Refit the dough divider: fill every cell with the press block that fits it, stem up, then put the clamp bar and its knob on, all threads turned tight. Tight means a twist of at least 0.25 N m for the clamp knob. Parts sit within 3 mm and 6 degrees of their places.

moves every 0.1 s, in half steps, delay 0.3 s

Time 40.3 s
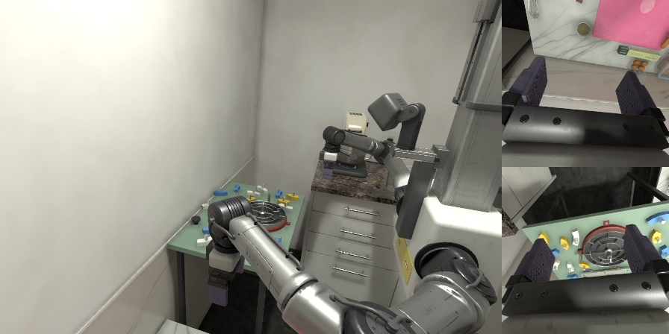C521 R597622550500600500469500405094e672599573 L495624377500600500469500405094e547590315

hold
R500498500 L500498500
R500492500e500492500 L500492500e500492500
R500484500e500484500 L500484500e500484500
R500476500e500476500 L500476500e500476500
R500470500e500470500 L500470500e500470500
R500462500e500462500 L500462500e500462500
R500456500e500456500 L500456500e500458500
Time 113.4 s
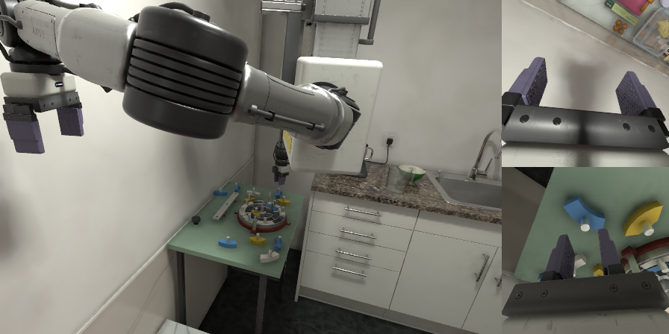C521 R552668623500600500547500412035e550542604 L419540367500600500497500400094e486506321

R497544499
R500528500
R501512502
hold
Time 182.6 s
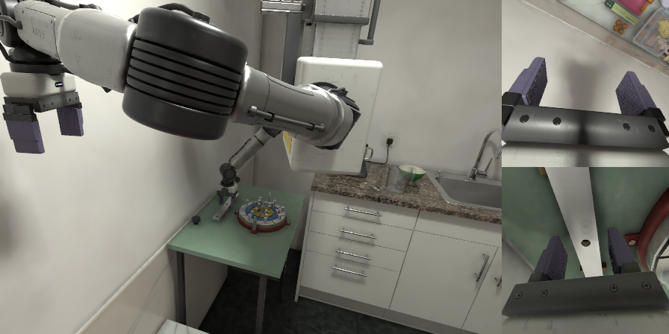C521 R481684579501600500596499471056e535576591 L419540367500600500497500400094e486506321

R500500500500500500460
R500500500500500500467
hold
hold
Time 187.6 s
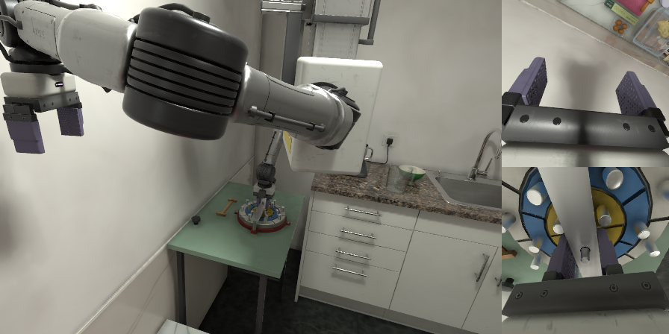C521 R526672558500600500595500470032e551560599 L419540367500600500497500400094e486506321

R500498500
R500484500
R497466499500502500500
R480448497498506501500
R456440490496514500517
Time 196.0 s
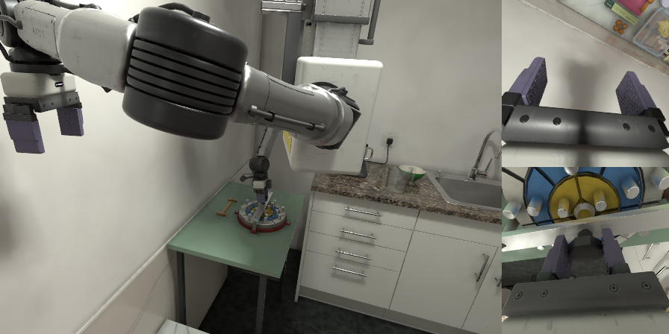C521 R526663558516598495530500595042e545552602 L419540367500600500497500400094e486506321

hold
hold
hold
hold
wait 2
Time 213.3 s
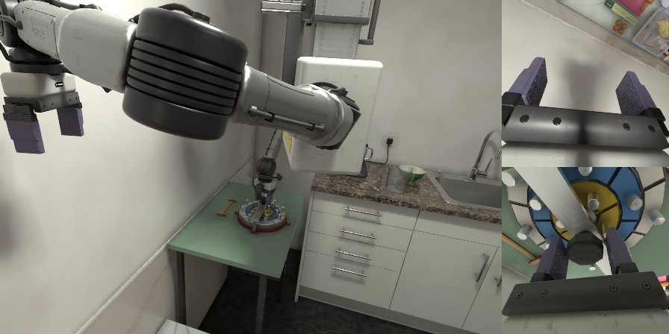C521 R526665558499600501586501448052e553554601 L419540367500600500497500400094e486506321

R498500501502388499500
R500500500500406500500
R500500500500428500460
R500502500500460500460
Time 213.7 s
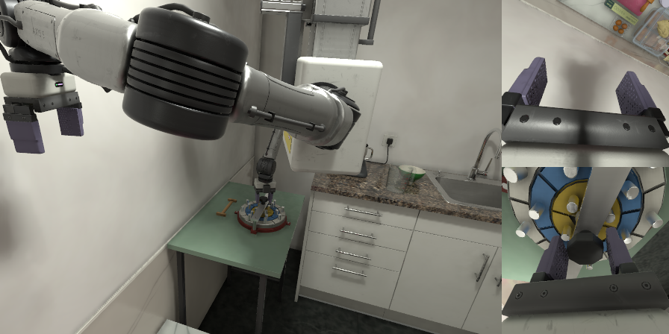C521 R526665558499600500596501528052e551554601 L419540367500600500497500400094e486506321

R499502498500486500460
hold
R500500500
R499500498500500500460
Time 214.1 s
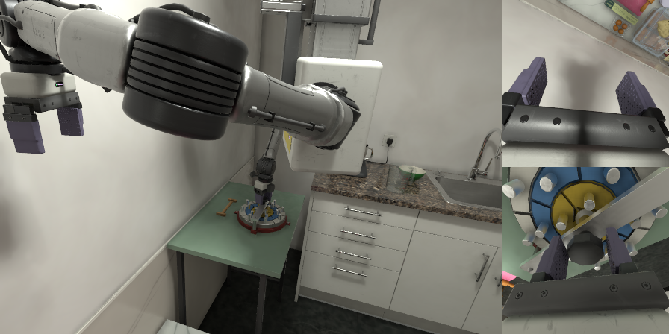C521 R526665558499600500568501573052e549553602 L419540367500600500497500400094e486506321

R499500498500500500490
R499500498500500500490
R499500498500500500490
hold
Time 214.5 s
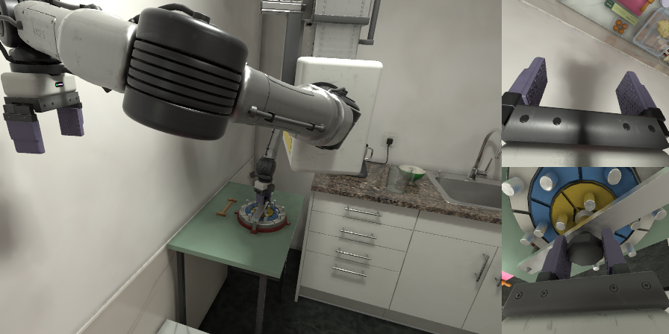C521 R526665558499600500568500574042e549553602 L420540367500600500497500400094e486506321

hold
R499500498500534500500
R499500498498570501500
R499500498498594501500
R499500498498606501500
R499500498498612501500
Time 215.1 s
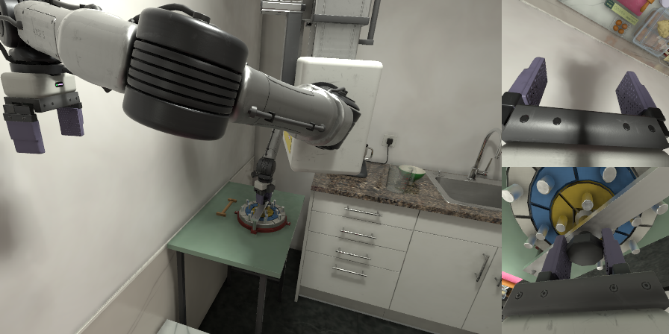C521 R526665558499600500578500562042e550554601 L420540367500600500497500400094e486506321

R499500498498612501500
R499500498498610501500
R499500498499610503500
R499500498499612503500
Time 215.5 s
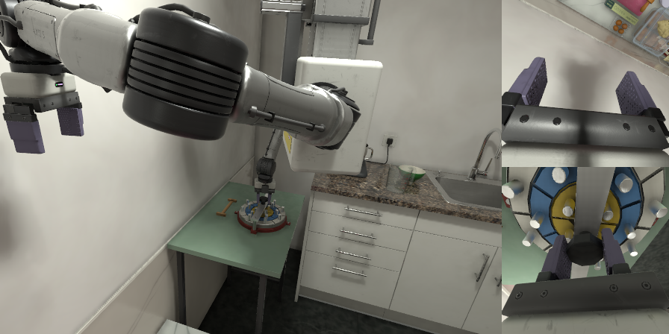C521 R526665558500600500600500490042e552554601 L419540367500600500497500400094e486506321

R499500498499612503500
R499500498499612503500
R499500498501612502500
R499500498501612502500
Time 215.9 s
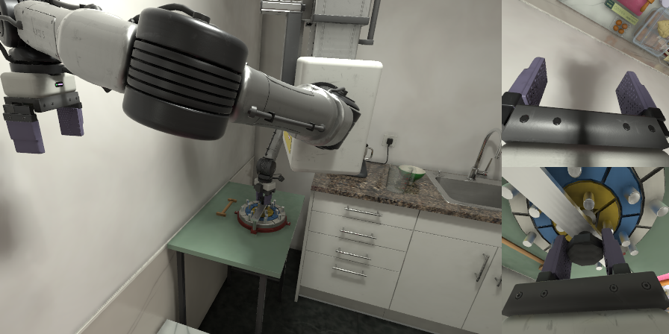C521 R526665558500600500562500422042e554555601 L419540367500600500497500400094e486506321

R499500498501612502500
R499500498501612502500
R499500498500610500500
R499500498500612500500
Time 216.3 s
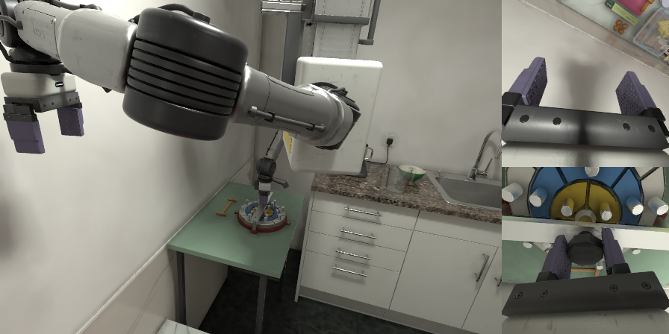C521 R526665558500600500486500401042e558556600 L419540367500600500497500400094e486506321

R499500498500612500500
R499500498500612500500
R499500498500612500500
R499500498500612500500
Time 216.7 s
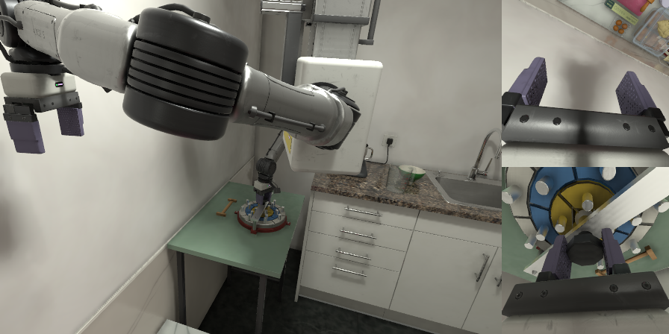C521 R526665558500600501419500442042e565559598 L420540367500600500497500400094e486506321

R499500498501612502500
R499498498499610503500e575544441
R499498498498606501500
R499498498499592503500e576562409
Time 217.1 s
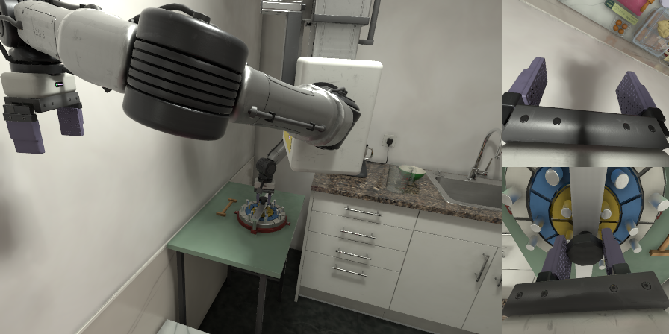C521 R526665558500600500402500519042e578565591 L420540367500600500497500400094e486506321

R499498498501570502500e574570392
R499498498500540500500
hold
Re506504490
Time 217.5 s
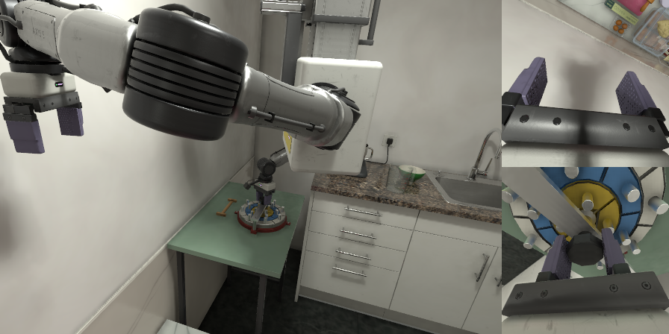C521 R526665558500600500438500578042e593576577 L419540367500600500497500400094e486507321

hold
hold
R499498498501498502510
hold
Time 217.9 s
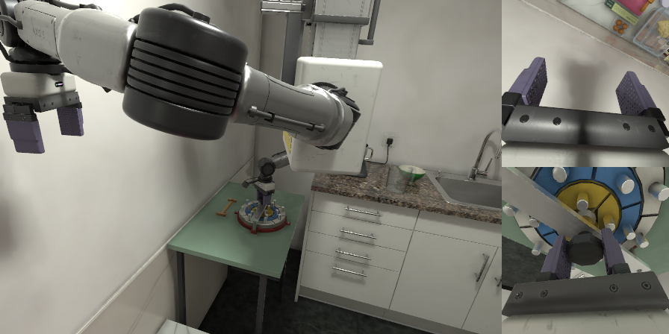C521 R526665558501600500447500585042e598582567 L419540367500600500497500400094e486506321

hold
hold
hold
R500500500500500500500
R501500502500494500500
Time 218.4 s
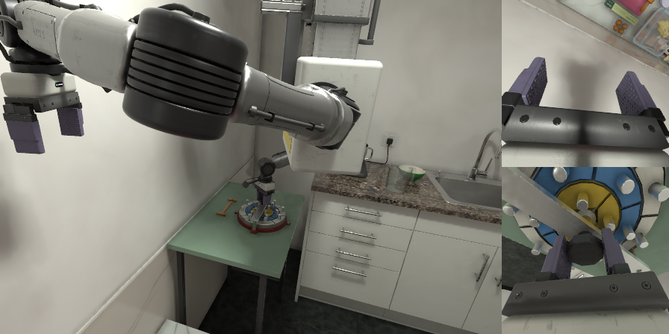C521 R526665558500600500447500585042e599582567 L419540367500600500497500400094e486506321

R500500500500466500500e499498503
R500500500500432500500
R500500500500406500500
R499500503500392500500
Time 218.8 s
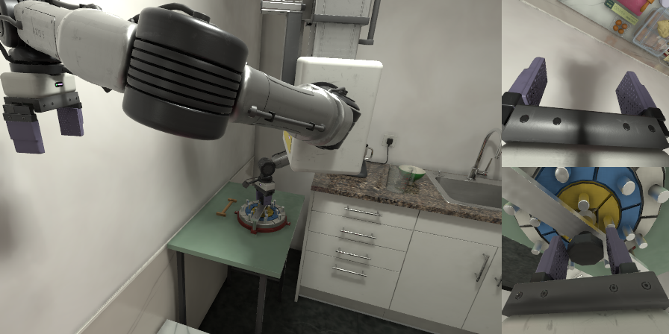C521 R526665558500600500443500582052e599582567 L419540367500600500497500400094e486506321

R500500500500388500500e434444583
R500500500500386500500
R499498503500384500500
R500498500500386500500
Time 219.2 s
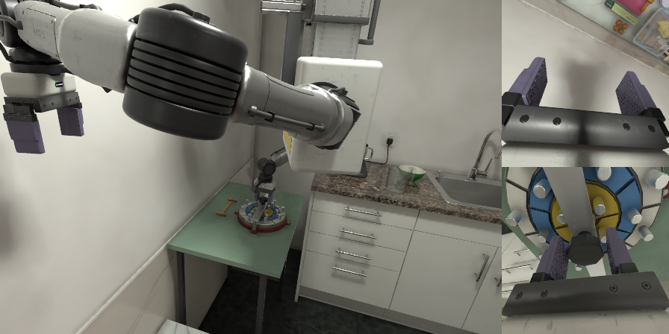C521 R526665558500600500404500527052e592575577 L419540367500600500497500400094e486506321

R499500498500386500500
R500500500501386497500
R499500503502386499500
R500500500500386500500
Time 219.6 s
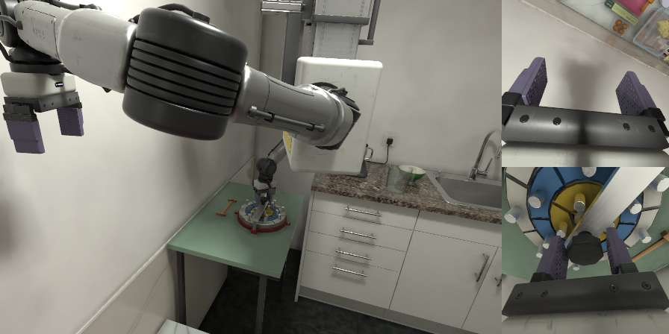C521 R526665558499600501416500446052e577565592 L419540367500600500497500400094e486506321

R502500499499386498500
R500500500499386498500
R497500499500386500500
R500500500500384500500
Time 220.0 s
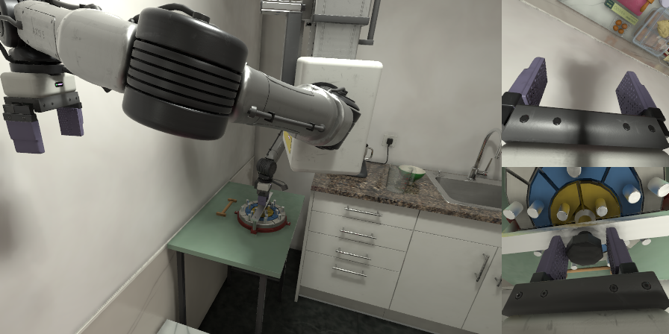C521 R526665558499600501483501401052e565559598 L419540367500600500497500400094e486506321

R500498500502384499500
R500498500502386499500
R499500498500386500500
R500500500500386500500
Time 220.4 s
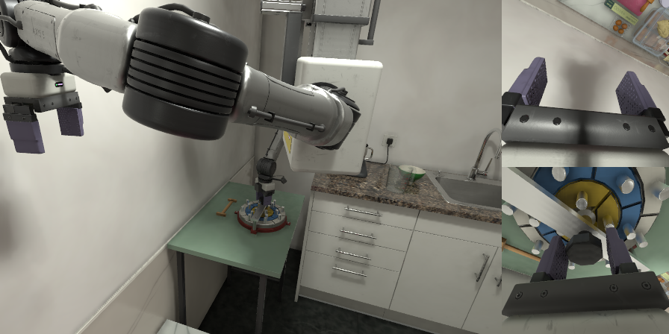C521 R526665558499600500562501421052e558556600 L419540367500600500497500400094e486506321

R500500500500386500500
R500500500500388500500
R500500500502406499500
R500500500502430499460
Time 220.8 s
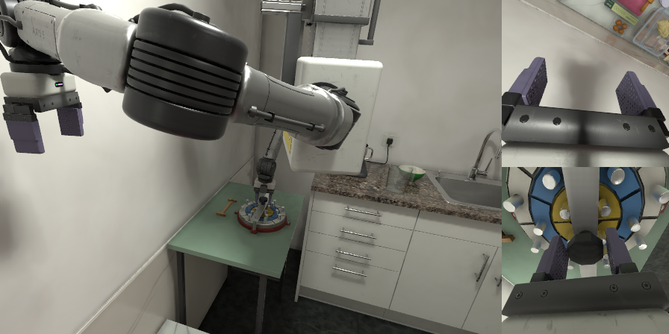C521 R526665558499600500600501492052e554555601 L419540367500600500497500400094e486506321

R500502500500460500460
R500502500500486500460
R500502500500498500500
hold
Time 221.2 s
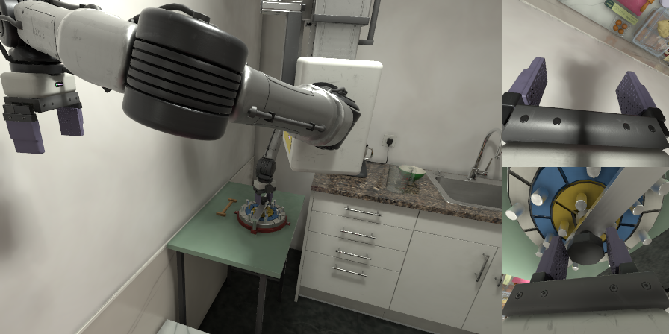C521 R526665558499600500586500551052e551554601 L419540367500600500497500400094e486506321

R500500500500500500460
R499500498500500500490
R499500498500500500490
R499500498500500500490
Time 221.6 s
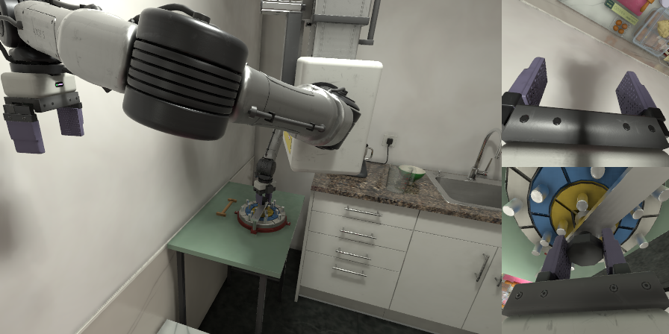C521 R526665558500600500584500554042e551554601 L420540367500600500497500400094e486506321

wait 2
R499500498500534500500
R499500498498570501500
R499500498498594501500
R499500498498606501500
R499500498498610501500
R500500500499612503500
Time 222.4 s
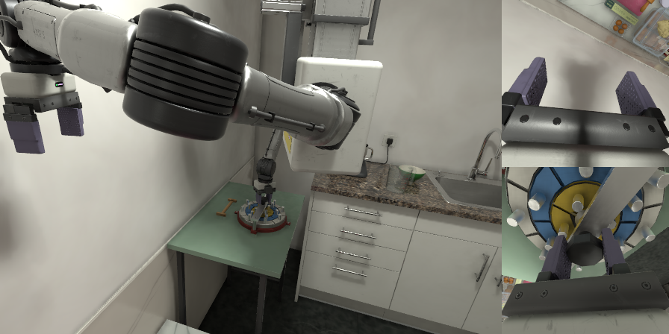C521 R526665558500600500595500532042e552555601 L420540367500600500497500400094e486506321

R500500500499612503500
R500500500499612503500
R500498500499610503500
R500498500501612502500
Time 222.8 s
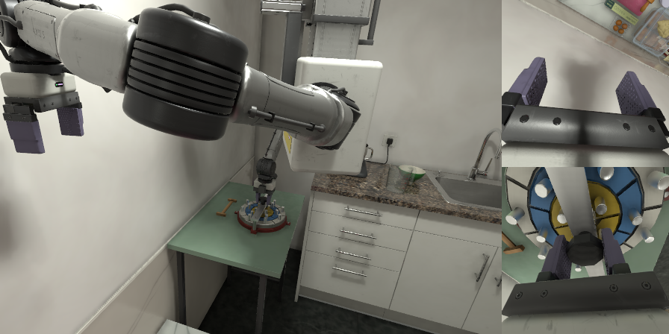C521 R526665558500600500590500456042e555556601 L419540367500600500497500400094e486506321

R500498500501612502500
R500498500501612502500
R500498500501612502500e543516486
R499498498501612502500
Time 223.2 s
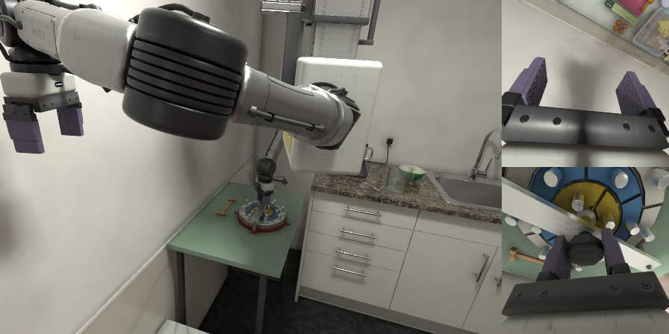C521 R526665558500600500530500405042e559557600 L419540367500600500497500400094e486507321

R501498497500612500500
R501498497500612500500
R501498497500612500500
R501498497500612500500
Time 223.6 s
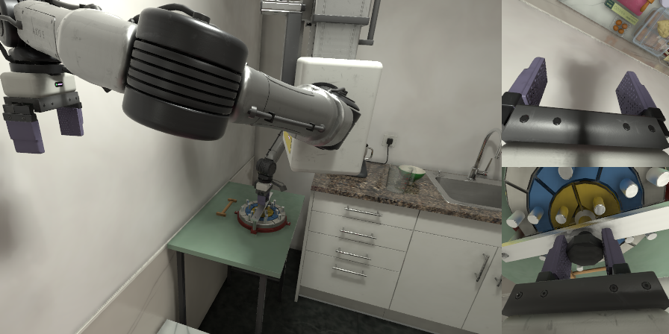C521 R526665558500600500452500412042e567560597 L419540367500600500497500400094e486507321

R501498497500612500500
R499498498500612500500e574548435
R499498498498610501500
R499498498499610503500e563554418
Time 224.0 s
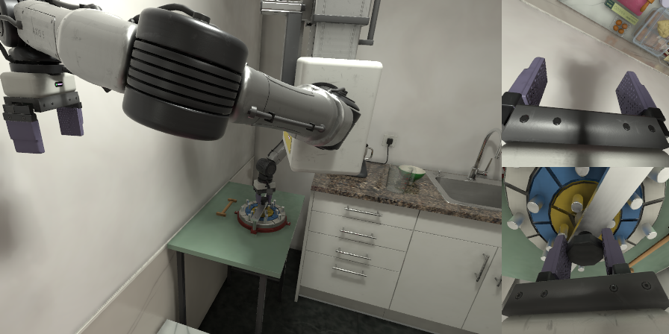C521 R526666558500600501403500474042e580567590 L419540367500600500497500400094e486507321

R499498498501612502500
R499498498501608502500
R499498498501592502500e541566382
R499498498499568503500e529568376
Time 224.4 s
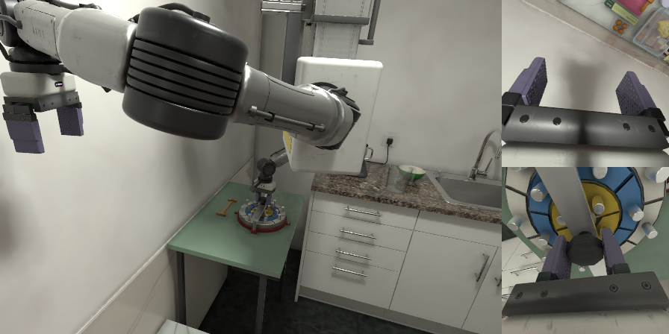C521 R526666558500600500415500552042e594577575 L419540367500600500497500400094e486506321

R499498498501538502500
R499498498501514502500e504520461
hold
hold
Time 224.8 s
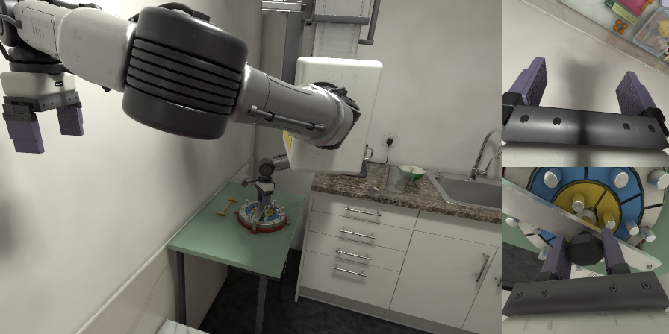C521 R526666558500600500465500594042e603591552 L419540367500600500497500400094e486506321

R499498498500498500510
hold
hold
hold
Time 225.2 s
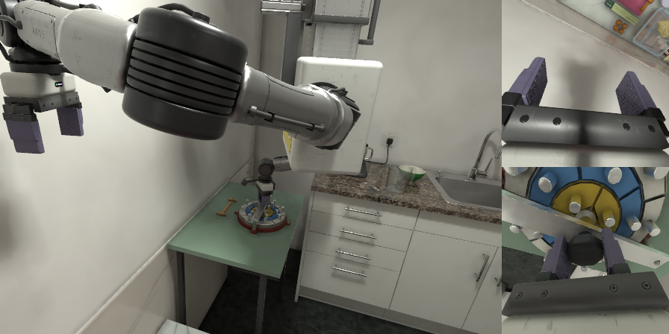C521 R526666558500600500471500596042e603593547 L419540367500600500497500400094e486506321

hold
hold
R500500500500494500500e501500497
R500500500500466500500e500498500
R500500500501432502500
